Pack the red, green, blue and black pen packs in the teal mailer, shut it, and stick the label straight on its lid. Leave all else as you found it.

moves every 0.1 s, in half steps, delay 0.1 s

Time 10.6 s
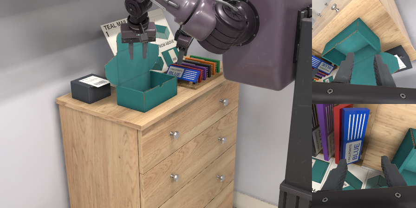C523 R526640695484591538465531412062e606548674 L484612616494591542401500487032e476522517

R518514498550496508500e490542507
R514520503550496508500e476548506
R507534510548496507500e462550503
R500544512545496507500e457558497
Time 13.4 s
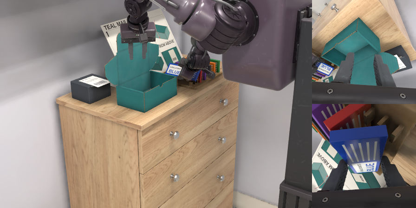C523 R527656707474549583458572444054e596564674 L483612616494591542401500487032e476522517

R510432472480494510500e581476504
R503450465469490515500e593486499
R495470463462486518500e588492493
R489478462458484520500
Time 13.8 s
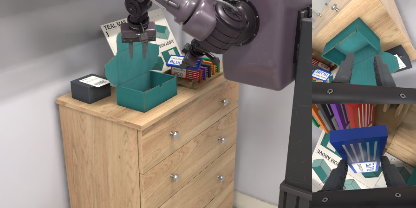C523 R528644701465561571456556430054e615560675 L484612616494591542401500487032e476522517

R486478459456484521500
R479480456457478518500
R474482453463472512500
R467484452473464506500
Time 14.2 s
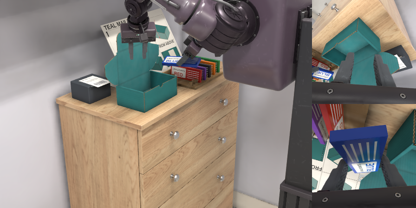C523 R524640692447573542463525411054e631560671 L484612616494591542401500487032e476522517

R461490454482456498500
R456496457488452493500
R456500457495450492500e445482514
R457500459496450491500
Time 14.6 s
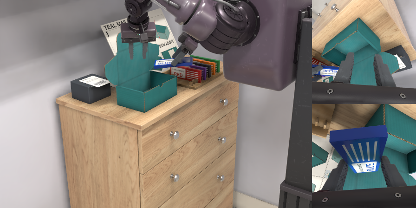C523 R515638683439578513495513401054e630559672 L484612616494591542401500487032e476522517

R458498461496450491500
R459500460496450491500
R459498460499452491500
R461498458499452491500
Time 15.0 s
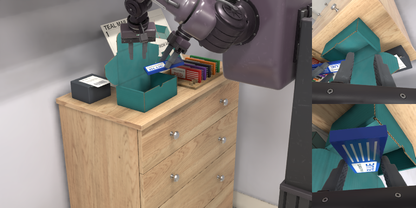C523 R505639675445582488534509406054e617555674 L484612616494591542401500487032e476522517

R461498458496450491500e406478494
R462500463496452491500
R463498465499454491500
R469498467497460492500
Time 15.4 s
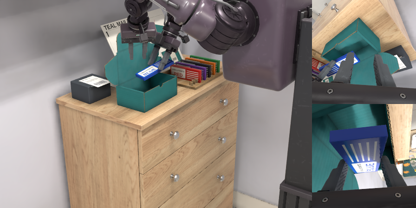C523 R495639666461586466570503428054e593551673 L484612616494591542401500487032e476522517

R479498475498468494500
R490498485
R498498494500496500500
hold
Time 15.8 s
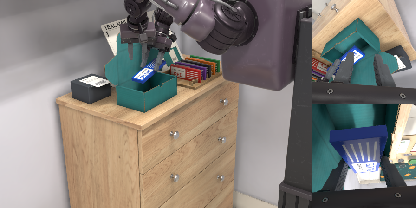C523 R492639663469586460579500439054e585549670 L483612616494591542401500487032e476522517

hold
R502498499
hold
R499514498502500499500
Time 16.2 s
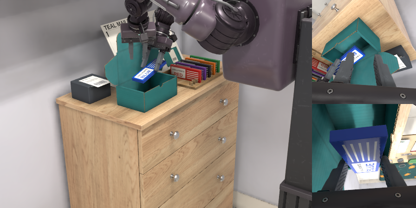C523 R492639663469586460579500439054e584550670 L484612616494591542401500487032e476522517

R497542502503500498500
R495566503503500498500
R495576503505500497500
R495572503505500497500
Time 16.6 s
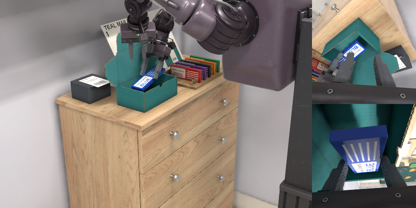C523 R491650664471587461580500440054e581554669 L484612616494591542401500487032e476522517

R498560501505500497500
R501548497508500495500
R501536497513500491500
R501528497518500488500
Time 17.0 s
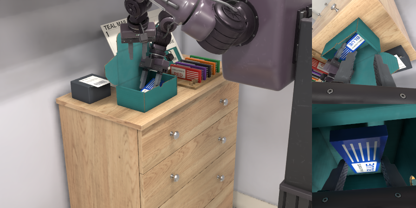C523 R490663665476591467580500440055e573561666 L484612616494591542401500487032e476522517

R501526497523500485500
R501522497522500483500e453512471
R501518497521500484500e457516471
R503512498517502489500e470512479
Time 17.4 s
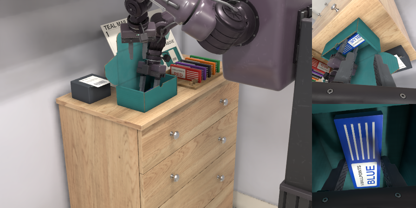C523 R490668665485597479580499440055e567562662 L484612616494591542401500487032e476522517

Re482508488
R504504500503500498500 Le500504504
hold
hold
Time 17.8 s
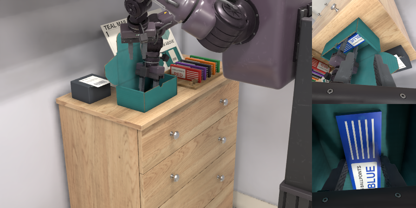C523 R490669664489598485580500439054e564564660 L484612616494591542401500487032e476522517

hold
R502498499500500500500
hold
hold
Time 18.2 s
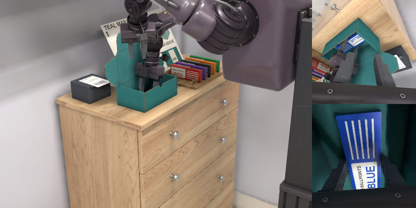C523 R490669664489598485580500439054e564564660 L483612616494591542401500487032e476522517

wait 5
R503498498500500500512
hold
hold
hold
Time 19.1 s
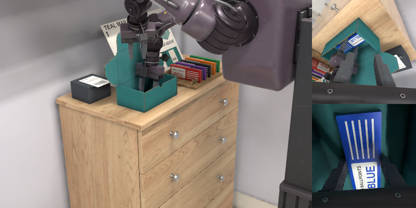C523 R490669664489598485580500439054e564564660 L483612616494591542401500487032e476522517

hold
hold
R503492498
R505472497
R508448497502502499500
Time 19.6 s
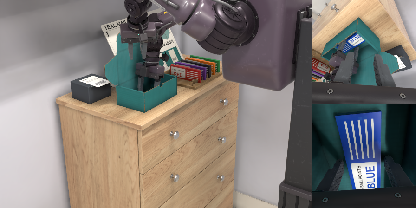C523 R490667664489598485580500439066e565562661 L483612616494591542401500487032e476522517

R513424501505510497500
R518410505507516493500
R519412504507516493500
R517428504507514493500
